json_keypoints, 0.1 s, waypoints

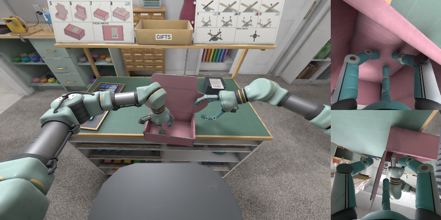R 516 -174 133, 20 79 -58, -89 39 22, 66, tips 0 -41 147, 35 20 146, -36 21 147. L 486 10 16, 8 -13 -99, 60 80 -6, 36, tips 0 23 143, 21 -12 142, -26 -15 146. Base. Head 0 46. Camera 102 -1 545, 69 0 -72, 0 -100 0
{"right": {"points": [491.4, -268.8, 201.8, 554.1, -190.6, 123.0, 477.4, -157.1, 142.1], "thumb": [0.0, -40.9, 146.7], "index": [35.2, 20.1, 146.4], "middle": [-35.6, 20.8, 146.5]}, "left": {"points": [477.1, 25.7, 134.1, 503.1, 32.2, 13.8, 469.4, -12.8, 17.2], "thumb": [0.0, 23.5, 142.5], "index": [21.4, -12.2, 142.4], "middle": [-26.3, -15.3, 146.2]}, "base": [0.0, 0.0, 0.000], "head": [0.001, 0.803]}

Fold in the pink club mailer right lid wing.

{"right": {"points": [478.1, -262.5, 202.1, 540.6, -185.6, 121.8, 464.7, -150.2, 143.2], "thumb": [0.0, -40.6, 146.7], "index": [35.5, 20.3, 146.4], "middle": [-35.3, 20.7, 146.6]}, "left": {"points": [477.8, 27.5, 116.1, 503.2, 35.3, -5.2, 465.1, -16.1, 0.5], "thumb": [0.0, 29.9, 146.3], "index": [26.6, -15.1, 146.0], "middle": [-26.3, -15.5, 146.1]}, "base": [0.0, 0.4, 0.000], "head": [0.002, 0.803]}
